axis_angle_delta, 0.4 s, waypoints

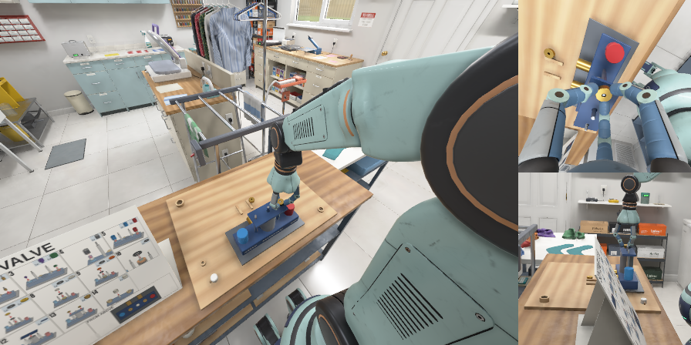R 294 -83 167, 0 0 -100, -99 13 0, 21, tips 0 -19 146, 15 9 146, -16 9 146. Base. Camera 43 165 634, 60 -39 -70, -55 -84 0

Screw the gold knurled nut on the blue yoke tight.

position: 0.0 0.1 0.0; rotation: 0.00 0.00 1.00 38.0; gripper: 2.6; thumb: 0.0 -0.3 0.0; index: 0.3 0.2 0.0; middle: -0.3 0.1 0.0
base: 0.0 0.0 0.0
